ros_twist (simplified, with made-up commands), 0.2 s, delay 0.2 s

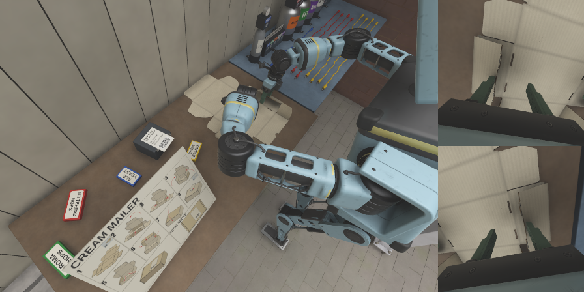R 534 -111 61, -1 11 -99, 11 -99 -11, 64. L 507 118 64, 1 -10 -99, 11 -99 10, 67. Base. Camera 206 652 858, 31 -41 -86, -71 -70 7

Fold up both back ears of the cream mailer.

right_twist: {linear: {x: 0.213, y: -0.055, z: 0.013}, angular: {x: 0.03, y: -0.01, z: -0.01}}
right_gripper: {position: 0.086}
left_twist: {linear: {x: 0.189, y: 0.094, z: 0.008}, angular: {x: -0.02, y: 0.00, z: 0.00}}
left_gripper: {position: 0.086}
cmd_vel: {linear: {x: 0.000, y: 0.000}, angular: {z: 0.00}}
